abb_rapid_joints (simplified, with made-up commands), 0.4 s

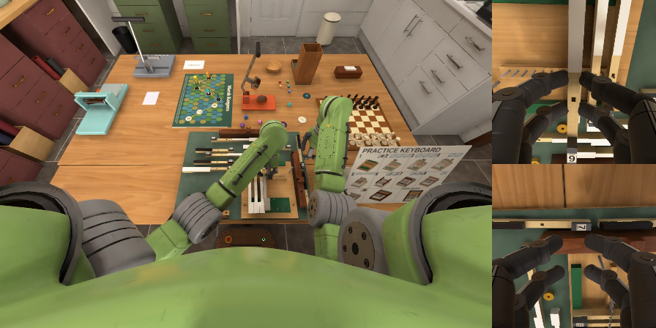R joints 12 -24 89 42 129 136 -62, 475 -280 933, 0 0 -100, -100 0 0, 21, tips 18 -18 146, 18 18 147, -18 18 147, -18 -18 147. L joints -42 -19 84 41 49 -134 1, 390 -79 917, 0 1 -100, 0 100 1, 7, tips 18 11 145, 18 -12 146, -18 -12 146, -18 11 146. Torso joints 738. Base. Head 0 63. Camera 96 -2 1565, 45 0 -89, 0 -100 0
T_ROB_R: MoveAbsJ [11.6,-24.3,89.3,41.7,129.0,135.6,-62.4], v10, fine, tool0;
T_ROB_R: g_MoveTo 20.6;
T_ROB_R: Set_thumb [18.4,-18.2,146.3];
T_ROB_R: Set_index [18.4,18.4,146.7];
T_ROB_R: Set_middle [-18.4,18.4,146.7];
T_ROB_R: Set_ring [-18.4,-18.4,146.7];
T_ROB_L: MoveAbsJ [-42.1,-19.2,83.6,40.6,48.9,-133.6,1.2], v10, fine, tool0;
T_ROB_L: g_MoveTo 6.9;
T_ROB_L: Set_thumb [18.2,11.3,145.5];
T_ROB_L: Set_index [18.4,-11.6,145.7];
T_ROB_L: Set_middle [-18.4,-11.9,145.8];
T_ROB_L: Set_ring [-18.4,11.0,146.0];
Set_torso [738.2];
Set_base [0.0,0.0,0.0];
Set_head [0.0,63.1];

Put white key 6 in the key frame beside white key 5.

T_ROB_R: g_MoveTo 21.1;
T_ROB_R: Set_thumb [18.4,-18.3,146.3];
T_ROB_R: Set_index [18.4,18.7,146.8];
T_ROB_R: Set_middle [-18.4,18.7,146.8];
T_ROB_R: Set_ring [-18.4,-18.7,146.8];
T_ROB_L: MoveAbsJ [-43.0,-17.0,77.6,41.2,45.0,-127.6,-1.6], v80, fine, tool0;
T_ROB_L: g_MoveTo 0.0;
T_ROB_L: Set_thumb [18.2,-3.3,138.4];
T_ROB_L: Set_index [18.4,9.4,135.6];
T_ROB_L: Set_middle [-18.4,11.3,134.2];
T_ROB_L: Set_ring [-18.4,-13.0,133.6];
Set_base [-0.1,0.2,0.0];
Set_head [0.0,62.9];
